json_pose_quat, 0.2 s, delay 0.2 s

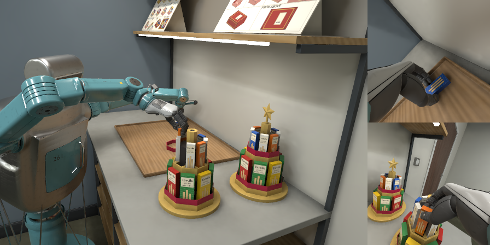R 677 21 250, 45 30 -84, 84 -47 28, 9, tips 16 35 124, 21 60 125, 5 59 125. L 393 761 20, 0 0 -100, 65 -76 0, 34, tips 15 -23 125, 21 -72 125, 4 -72 125. Base. Camera 964 -795 568, -31 90 -32, 94 33 3
{"right": {"position": [0.677, 0.021, 0.250], "rotation": [0.005, -0.809, -0.515, -0.284], "gripper": 0.009, "thumb": [0.016, 0.035, 0.124], "index": [0.021, 0.060, 0.125], "middle": [0.005, 0.059, 0.125]}, "left": {"position": [0.393, 0.761, 0.020], "rotation": [0.001, 0.937, 0.349, 0.001], "gripper": 0.034, "thumb": [0.015, -0.023, 0.125], "index": [0.021, -0.072, 0.125], "middle": [0.004, -0.072, 0.125]}, "base": [0.000, 0.000, 0.000]}

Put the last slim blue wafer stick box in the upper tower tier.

{"right": {"position": [0.677, 0.021, 0.244], "gripper": 0.000, "thumb": [0.016, 0.046, 0.121], "index": [0.020, 0.054, 0.123], "middle": [0.005, 0.055, 0.124]}, "left": {"gripper": 0.021, "thumb": [0.015, -0.029, 0.125], "index": [0.021, -0.065, 0.125], "middle": [0.004, -0.065, 0.125]}}
